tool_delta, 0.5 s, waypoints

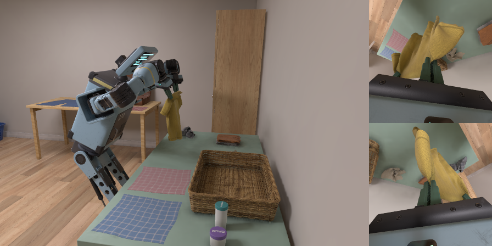R -82 250 1568, 36 86 37, -69 -3 73, 3. L -49 250 1750, 20 85 -48, 92 2 40, 3. Base. Camera 622, 0 25 97, 100 -1 0

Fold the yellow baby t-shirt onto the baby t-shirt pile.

R541571493491503506497 L557443483509504497497 B500500500
